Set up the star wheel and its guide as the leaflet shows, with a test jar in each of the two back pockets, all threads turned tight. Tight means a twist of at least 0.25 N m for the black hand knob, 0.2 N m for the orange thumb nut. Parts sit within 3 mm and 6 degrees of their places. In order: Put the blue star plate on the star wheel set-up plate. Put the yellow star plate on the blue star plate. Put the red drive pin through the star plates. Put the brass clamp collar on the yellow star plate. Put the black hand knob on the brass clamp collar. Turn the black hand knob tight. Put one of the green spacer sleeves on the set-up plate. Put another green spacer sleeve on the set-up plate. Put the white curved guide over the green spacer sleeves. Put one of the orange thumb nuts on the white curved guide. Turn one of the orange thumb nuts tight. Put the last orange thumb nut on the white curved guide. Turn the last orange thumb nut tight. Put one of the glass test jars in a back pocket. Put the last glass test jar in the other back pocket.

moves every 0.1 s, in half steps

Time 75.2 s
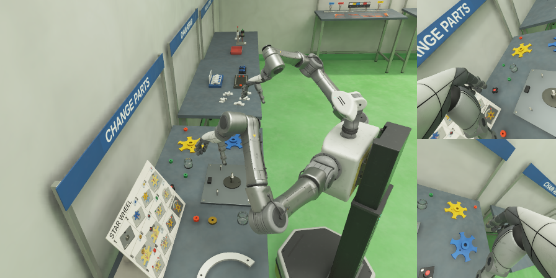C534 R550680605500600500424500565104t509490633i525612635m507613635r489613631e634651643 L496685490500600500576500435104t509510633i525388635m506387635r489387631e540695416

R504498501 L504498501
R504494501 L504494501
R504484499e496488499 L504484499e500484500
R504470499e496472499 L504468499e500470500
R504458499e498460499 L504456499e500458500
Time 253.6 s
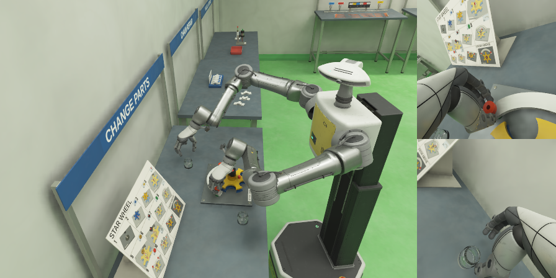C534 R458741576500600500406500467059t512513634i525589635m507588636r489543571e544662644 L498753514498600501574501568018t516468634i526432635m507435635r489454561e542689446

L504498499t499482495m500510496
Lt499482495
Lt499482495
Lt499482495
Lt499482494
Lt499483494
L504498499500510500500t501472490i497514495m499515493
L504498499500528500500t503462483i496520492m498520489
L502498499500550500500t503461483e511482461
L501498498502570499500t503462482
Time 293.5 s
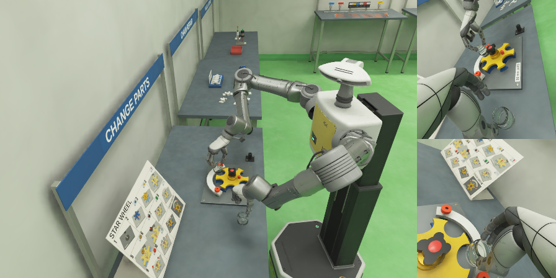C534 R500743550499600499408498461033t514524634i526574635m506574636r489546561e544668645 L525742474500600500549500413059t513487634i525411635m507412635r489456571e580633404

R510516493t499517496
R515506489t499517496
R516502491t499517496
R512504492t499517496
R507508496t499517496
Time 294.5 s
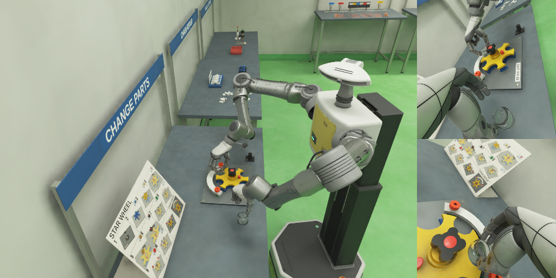C534 R502749547498600500408498461033t514524634i526574635m507574636r489546561e542674642 L525742474500600500549500413059t513487634i525411635m507412635r489456571e580632404

R502506501t498517496
Rt498517496m500491497
Rt498517496
Rt498517496
Rt498517496
R502500501t498517496
R502506501t498517496e494500494
R502510501t498517496
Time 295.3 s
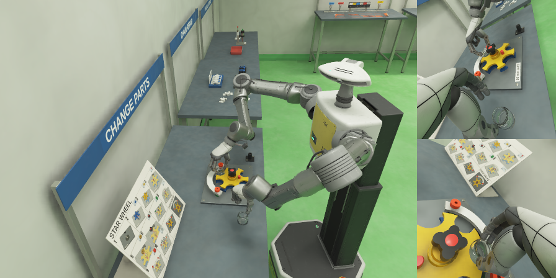C534 R503751547498600500408498461033t514524634i526574635m507574636r489546561e542675642 L525742474500600500549500413059t513487634i525411635m507412635r489456571e580633404

R502508499t498517496
R502506501t499508498i499497499m500495498
Rt500499500i500499500m500499500
Ri500501500m500501500
hold
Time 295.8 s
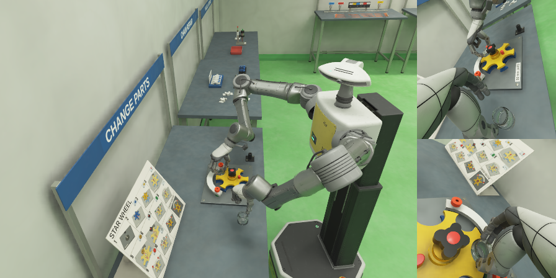C534 R503752547498600500408498461036t514522634i526574635m507575636r489546561e541676642 L525742474500600500549500413059t513487634i525411635m507412635r489456571e580632404

Rt500501500i500502500m500501500
Rt500499500m500501500
Rt499496500i500505500m500505500
Rt499492499i500509500m500511499r500498505
Rt499494500i500509500m500509500r500499506
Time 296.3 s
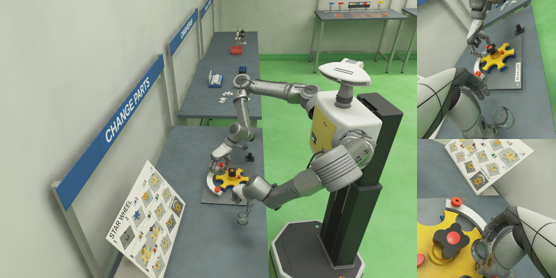C534 R503752547498600500408498461050t513517634i526582635m507583635r489545563e541676642 L525742474500600500549500413059t513487634i525411635m507412635r489456571e580633404

Rt500497500r500499506
Rm499501500r500499506
Rt500501500
Rr500499503
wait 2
R502496499r500500501
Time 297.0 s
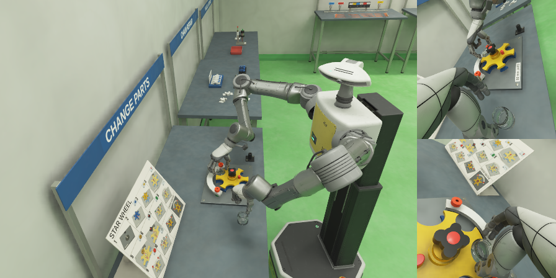C534 R503752547498600500408498461054t513516634i526585635m506586635r489544571e541676642 L525742474500600500549500413059t513487634i525411635m507412635r489456571e580632404

hold
R502494501
hold
R501494502
hold
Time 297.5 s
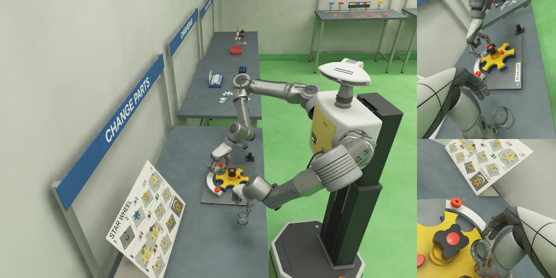C534 R503751547498600500408498461054t513516634i526585635m506586635r489544571e541675642 L525742474500600500549500413059t513487634i525411635m507412635r489456571e580632404

hold
hold
R497484505500502500500 L501522502
R491468513500504500500 L501544502
R475468527500508500500 L500554500
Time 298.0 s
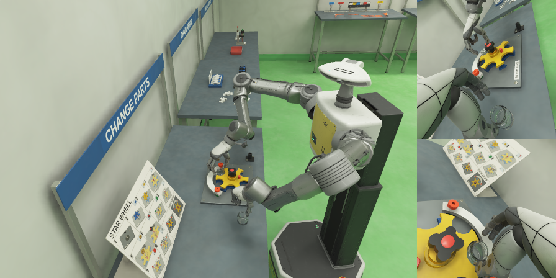C534 R501748548498600500407498462054t513516634i526585635m506586635r489544571e542673643 L525746474500600500549500413059t513487634i525411635m507412635r489456571e578637403

R458476542499512498500 L500550500
R441484560499516498500 L502538501
R431488569499520498500e513480517 L503524503t500497500i500502500m500501500
R438494565499518498500e510482512 L502510501t501494500i500505500m500505500
R454496548500512500500
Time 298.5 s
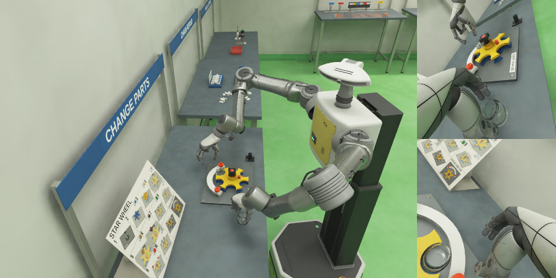C534 R487745562500600499403500476054t513516634i526585635m506586635r489544571e546667648 L525755474500600500549500413055t513484634i525413635m507413635r489456571e576647400

R477496526 Lt501496500i500505500m500505500
R492498509 Lt501497500i500505500m500505500
Lt500497500i500505500m500505500
Lt500497500i500505500m500505500
Lt500497500i500505500m500505500
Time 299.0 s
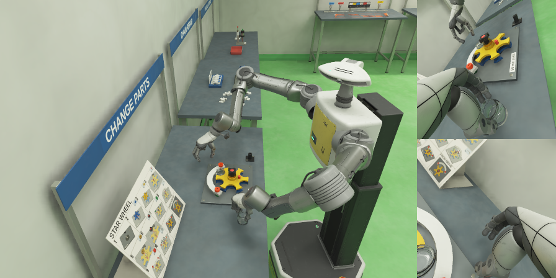C534 R483745565500600500403500478054t513516634i526585635m506586635r489544571e546667649 L525755474500600500549500413041t514479634i525421635m507421635r489456571e576647400

Lt500497500i500505500m500504500
Lt500497500i500505500m500505500
Lt500501500i500501500m500505500
Lt500495499i500503499m500502499r500500499
Lt501487498i500505499m500503499r500500497
Lt502481496i499508498m500505497
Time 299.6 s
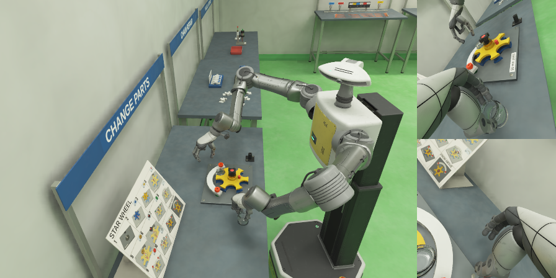C534 R483745565500600500403500478054t513516634i526585635m506586635r489544571e546667649 L525755474500600500549500413035t514477634i526425635m507425635r489456570e576647400

Lt501483496r500500497
Lt501483497i499510498m500508498r500500497
Lt501484497m500509498r500500497
Lt501484497r500500497
Lt501483496r500499497
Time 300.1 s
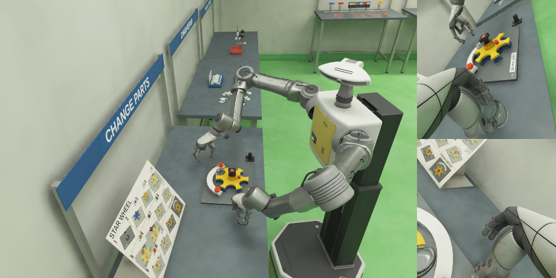C534 R483745565500600500403500478054t513516634i526585635m506586635r489544571e546667649 L525755474500600500549500413034t514476634i526426635m507426635r489456565e577647400

L501496502t501482496r500499497
L500478506t501482496r500499497
L494458514500496500500t501482496m499508497r500499497
L479446542498492501500t501482496
L465444569498488501500t501482496r500499499
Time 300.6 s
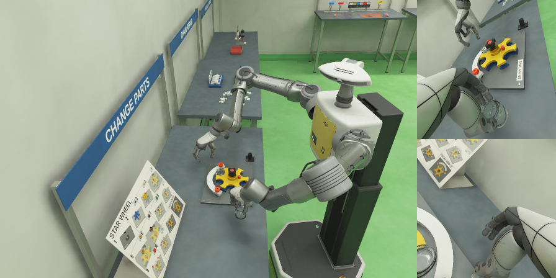C534 R483744565500600500403500478054t513516634i526585635m506586635r489544571e546667649 L522747480500600500552500415033t514476634i526427635m506426635r489455561e575641403

L453446592498484501500t502482496r500499499
L445452600499478498500t501483496i498507498e437470580
L442454605500474500500t501483496e434470593
L441456608498474501500t501483496e439470600
L442460610498474501500t501483496e442474605
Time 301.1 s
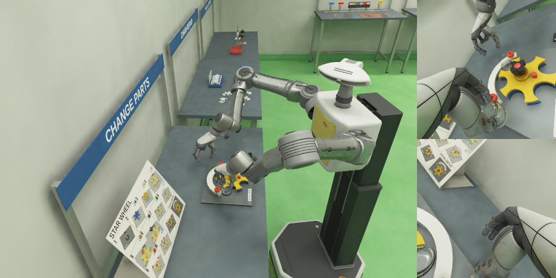C534 R483745565500600500403500478054t513516634i526585635m506586635r489544571e546667649 L507736506502600499569498427033t514476634i525427635m506426635r489454560e560632425

L443466609498476501500t501483496e446480611
L449484599501480502500t501483496e451496601
L456506582501484502500t501483496e455516587
L471530555501488502500t501483496e460540554
L483542528501492502500t501483496e468554524
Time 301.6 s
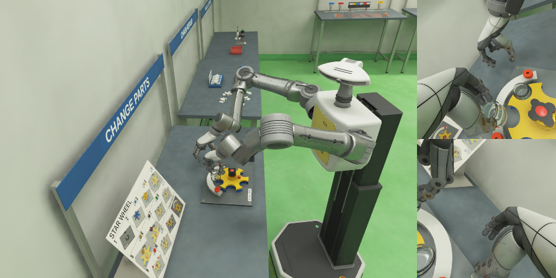C534 R483745566500600500403500478054t513516634i526585635m506586635r489544571e546667649 L496737527503600498579497439033t514476634i525427635m506426635r489454560e549631448

L495532510t501483496e480544504
Lt501483496e492522500
L504498499t501483496
Lt501483496
Lt501483496
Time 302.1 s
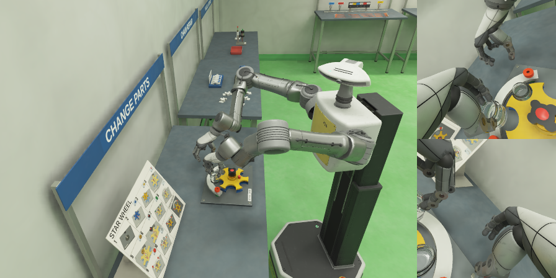C534 R483745566500600500403500478054t513516634i526585635m506586635r489544571e546667649 L495740528502600498579498439033t514476634i525427635m506426635r489454560e547636449

Lt501483496
L501500496t500483496
Lt500483496
Lt500483496
Lt500483496
Lt500483496
Lt500483496
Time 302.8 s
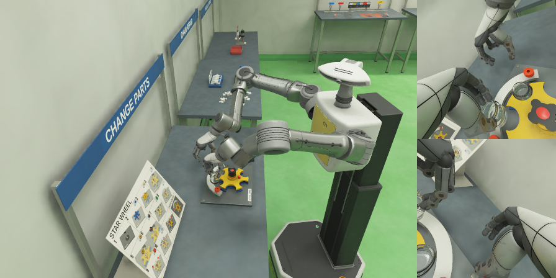C534 R483745566500600500403500478054t513516634i526585635m506586635r489544571e546667649 L495740528502600498579498439033t514476634i525427635m506426635r489454560e547636448

L502504499498500501500t500483496
L503516503496500499500t500483496
L506524506495500497500t500483496
L511520507495500497500t500483496
L514512506t500483496
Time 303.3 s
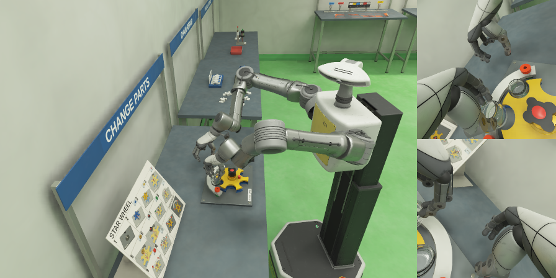C534 R483745566500600500403500478054t513516634i526585635m506586635r489544571e546667649 L496744529503600495579494439033t514476634i525427635m506426635r489454560e545638452

L518504505498500499500t500483496
L518502505t500483496
L513504502t500483496
L511510501t499483496
L508512498t499483496
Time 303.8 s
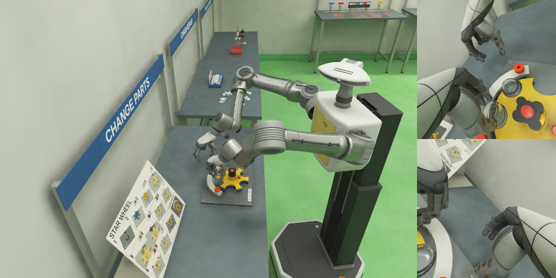C534 R483745566500600500403500478054t513516634i526585635m506586635r489544571e546667649 L499746530504600494579493439033t514476634i525427635m506426635r489454560e544639453

L505514496t499483496
L503514495t499483496
L500518494t499483496
L500520494t499482496i499506499m501506499
L500520492t499482496i500505499
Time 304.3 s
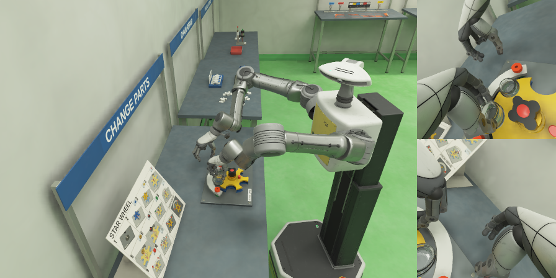C534 R484744566500600500403499478054t513516634i526585635m506586635r489544571e546667649 L500747531503600494579494439033t514478634i525429635m507428632r489454560e544641452

Lt499481496i500504499m500503501
Lt502481497i499506499m499505501
Lt501483496i499507498m499508498
Lt501485497m500511497
Lt501485497m500511496
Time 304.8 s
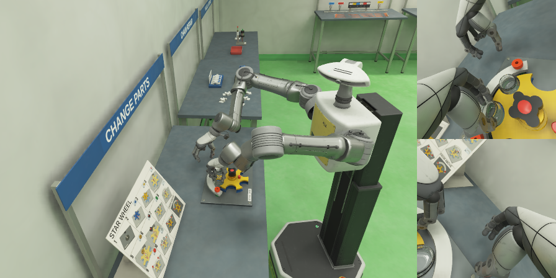C534 R483745566500600500403500478054t513516634i526585635m506586635r489544571e546667649 L499750530504600494579493439033t514476634i526428635m507426635r489454560e543643451

Lt501485497
L504494499t501484496
L504494501t501484496e499496509
Lt501484496e499496509
Lt501484497
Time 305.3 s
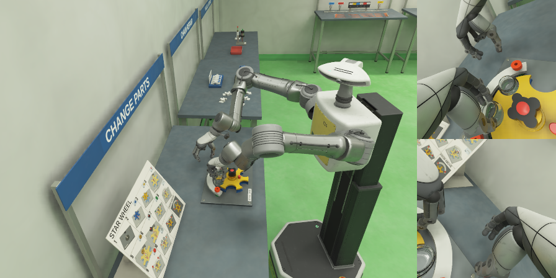C534 R483745566500600500403500478054t513516634i526585635m506586635r489544571e546667649 L500749530504600494579493439033t514476634i526428635m507426635r489454560e543642452

Lt501484497
L503498497t501484497
L503498497t501484496
L503490497t501484496
L504478499t501484496
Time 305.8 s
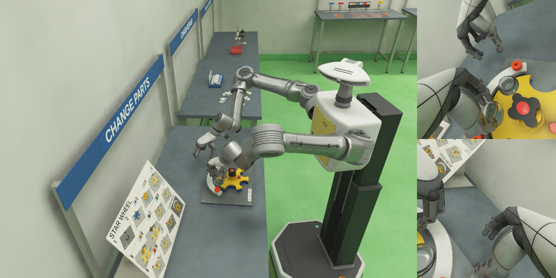C534 R483745566500600500403500478054t513516634i526585635m506586635r489544571e546667649 L500748530504600494579493439033t514476634i526428635m507426635r489454560e544642452

L504472499t501484497i498506499m500510496
L504470499t500484497
L503470497t500484497
L501470498t500484497
L497474497t500484496
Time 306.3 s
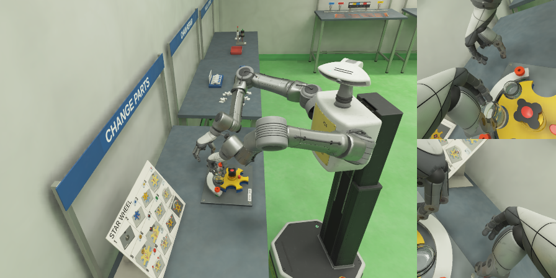C534 R483745566500600500403500478054t513516634i526585635m506586635r489544571e546667649 L500741530504600494579493439033t514477634i525428635m507427634r489454560e546635452

L491480497t500483496
L484486496t500483496e501486518
L480494496t500484497m500510496e499492517
L486496494t500484497e498498513
Lt500484497e498502507
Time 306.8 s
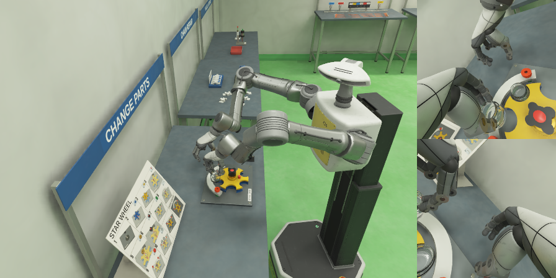C534 R483745566500600500403500478054t513516634i526585635m506586635r489544571e546667649 L496739529504600494579493439033t514477634i525429635m507427634r489454560e547632455

Lt500483496
Lt500483496
Lt500483496
Lt500484497
L501500498t500484497
L499502498t500484497
L499502498t500483497
Lt500483497
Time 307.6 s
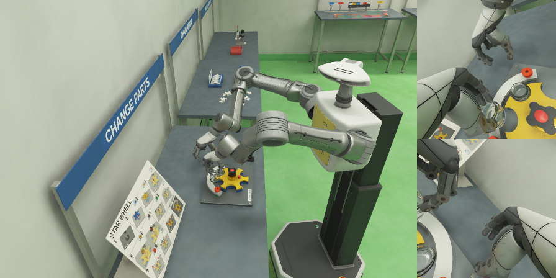C534 R483745566500600500403500478054t513516634i526585635m506586635r489544571e546667649 L495739529504600494579493439033t514477634i525429635m507427634r489454560e547632455

Lt499483497
Lt499483496
L503500497t499483496
L506510494507500502500t499483496
L508520491513500502500t499484497i500505499
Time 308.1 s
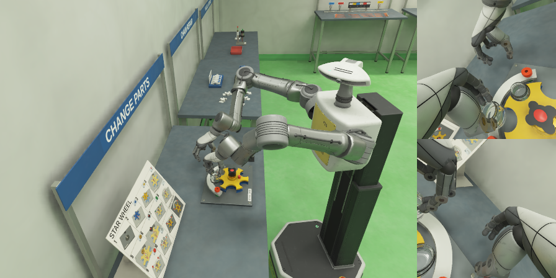C534 R483745566500600499403500478054t513516634i526585635m506586635r489544571e546667649 L496741529503600497579496439033t514477634i525429635m507427634r489454560e546634453

L512526490513500502500t499484497
L513522494511500501500t499484497
L517512501509500501500t499483496
L520502504t499483496
L518502505t499483496
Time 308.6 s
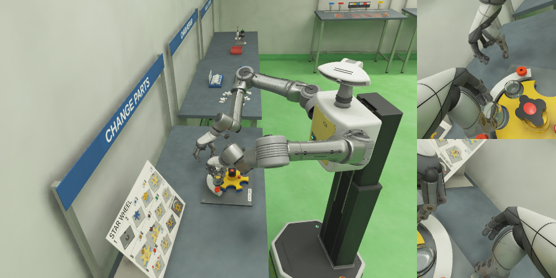C534 R483745566500600500403500478054t513516634i526585635m506586635r489544571e546667649 L499745529502600504579501439033t514477634i526429635m507427634r489454560e545646442

L514506504t499484497
L509510503t499484497
L506512500t499484497
L504512499t499484497
L504510499t499484497
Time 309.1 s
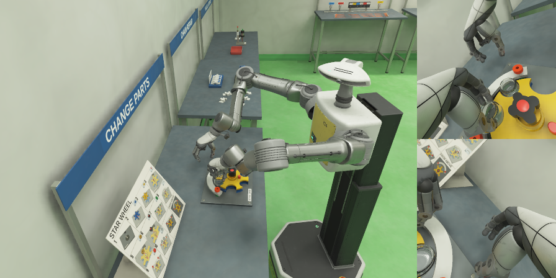C534 R483745566500600500403500478054t513516634i526585635m506586635r489544571e546667649 L500748530502600504579501439033t514477634i526429635m507427634r489454560e545649442

L502510499t499484497
L502508499t499484497
L502504499t499484497
Lt499484496
Lt499484496
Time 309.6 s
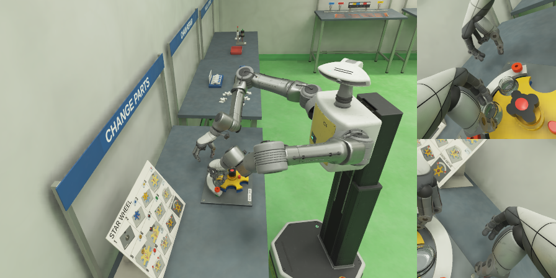C534 R483745566500600500403500478054t513516634i526585635m506586635r489544571e546667649 L500750530502600504579501439033t514477634i526429635m507427634r489454560e544651442

Lt499484496
Lt499484497
L504500499t499484497
L504506499t499484497
L501510498t499484497e496506507
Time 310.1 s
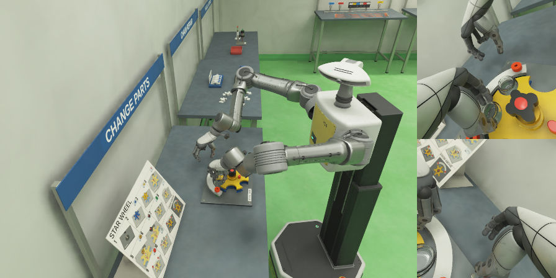C534 R483745566500600500403500478054t513516634i526585635m506586635r489544571e546667649 L500751530502600504579501439033t514477634i526429635m507427634r489454560e544652441

L501510498t499484497e496506507
L502506499t499489498i499503499m500507497
Lt500497500i500501500m500502500
Lt500501500i500499500m500499500
hold
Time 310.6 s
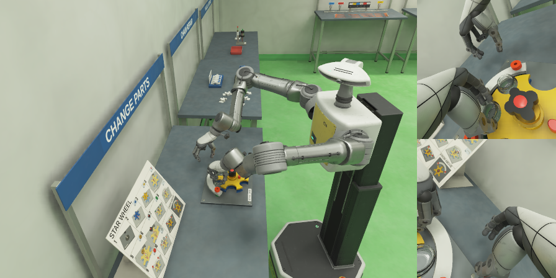C534 R483745566500600500403500478054t513516634i526585635m506586635r489544571e546667649 L500752530502600504579501439035t514478634i526428635m507425635r489454560e544653442

Lt500501500i500499500m500499500
Li500499500m500499500
Lt499504500i500496500m500496500
Lt499507499i500490500m500491500r500502504
Lt498510499i500488500m500491500r500501506
Lt499508499r500501507
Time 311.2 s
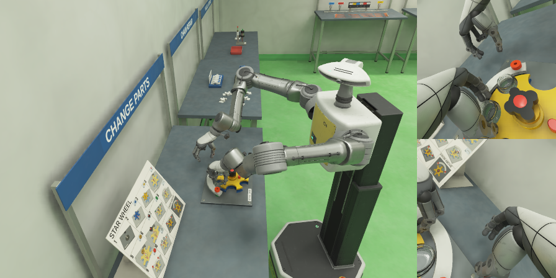C534 R483745566500600500403500478054t513516634i526585635m506586635r489544571e546667649 L500752530502600504579501439054t513486634i526417636m507416635r489455564e544653442

Lt500502500m500498501r500501506
Lt500498501r500501505
Lt501496501r500501504
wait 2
L504498499t500498500
L504496499
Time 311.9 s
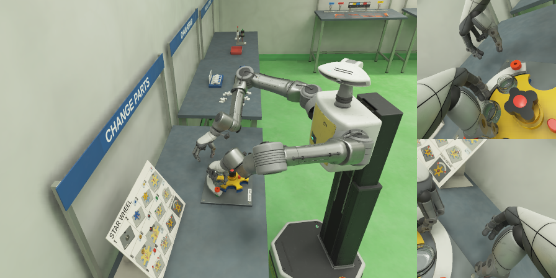C534 R483745566500600500403500478054t513516634i526585635m506586635r489544571e546667649 L501752530502600504579501439053t513484634i526414635m507415636r489456571e544653442

hold
L502494499
hold
L502496499
hold
hold
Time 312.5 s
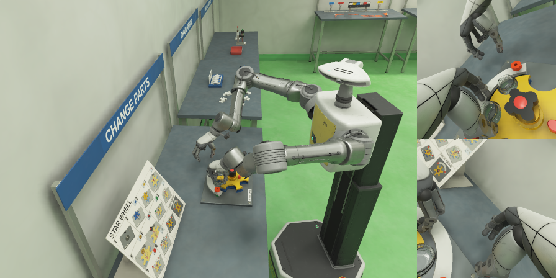C534 R483745566500600500403500478054t513516634i526585635m506586635r489544571e546667649 L500752530502600504579501439053t513484634i526414635m507415636r489456571e544652442

R516480512 L501478496
R533460527 L498458488
R553436544 L491444471498500501500
R563426554 L485444450
R557432550 L474442428496500501500
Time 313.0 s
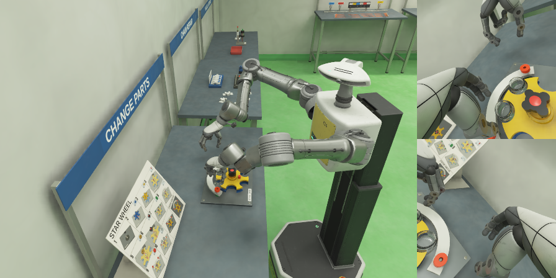C534 R494732575499600499403499478054t513516634i526585635m506586635r489544571e556660658 L498741523502600503579500439053t513484634i526414635m507415636r489456571e548642439

R542450535501500498500 L467442412
R522474516 L461442405497500503500
R507490504 L464448409497500503500
L471460427496498501500
L480470450
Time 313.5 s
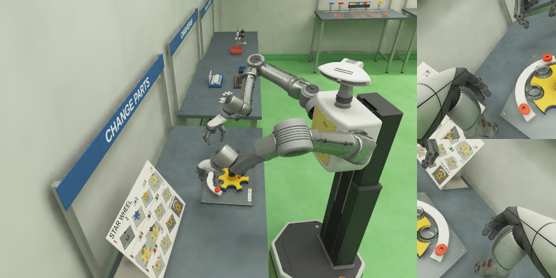C534 R497727579500600500403500478054t513516634i526585635m506586635r489544571e562655663 L488728501500600501580500439053t513484634i526414635m507415636r489456571e558627433

L492482473498500501500
hold
hold
hold
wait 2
R503498497
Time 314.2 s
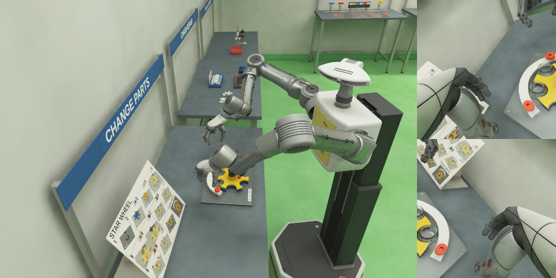C534 R498727579500600500403500478054t513516634i526585635m506586635r489544571e562655663 L488727499500600500579500439053t513484634i526414635m507415636r489456571e559624434

hold
hold
hold
hold
hold
